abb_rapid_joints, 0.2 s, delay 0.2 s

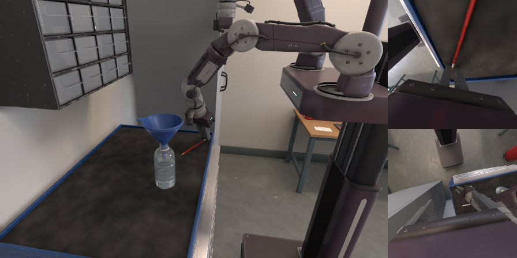R joints -22 18 93 0 68 22, 403 -52 1302, 0 0 -100, 0 100 0, 110. L joints -14 77 67 34 48 -129, 457 -22 976, -20 -38 -91, 89 -46 0, 13. Torso joints 899. Camera 372 878 1435, 14 -90 -42, -99 -16 1
T_ROB_R: MoveAbsJ [-21.6,18.3,93.4,0.0,68.3,21.6], vmax, fine, tool0;
T_ROB_R: g_MoveTo 110.0;
T_ROB_L: MoveAbsJ [-13.9,77.0,66.9,33.9,47.7,-129.5], vmax, fine, tool0;
T_ROB_L: g_MoveTo 13.0;
Set_torso [898.6];

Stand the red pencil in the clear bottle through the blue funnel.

T_ROB_L: MoveAbsJ [-14.0,76.6,67.9,34.2,46.9,-129.9], vmax, fine, tool0;
T_ROB_L: g_MoveTo 3.4;
